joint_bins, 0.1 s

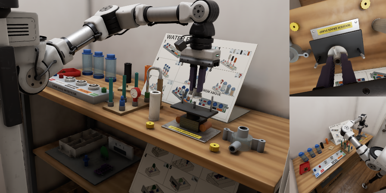R joints -5 114 83 93 65 95 -90, 598 -363 143, -1 0 -100, 0 100 0, 14. Torso joints 549. Base. Camera -128 -758 365, 73 61 -31, 65 -76 5

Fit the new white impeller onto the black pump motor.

128 128 128 128 128 128 128 16 128 128 128 128
